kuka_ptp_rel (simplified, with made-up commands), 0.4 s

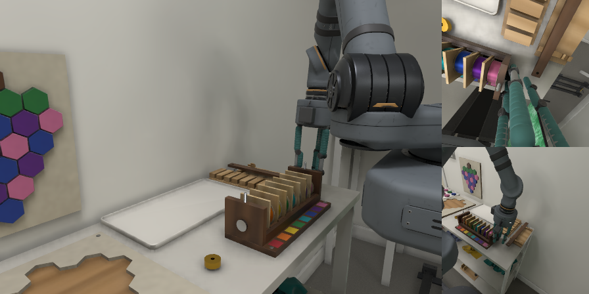R joints -46 101 27 122 -5 43 -132, 346 -114 47, 0 11 -99, 87 -49 -6, 40. Torso joints 745. Base. Camera 53 609 308, 61 -76 -23, -78 -63 0

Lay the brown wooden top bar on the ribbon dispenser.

PTP_REL {A1 2.74, A2 -3.80, A3 -2.79, A4 -3.77, A5 -2.81, A6 7.36, A7 4.53}
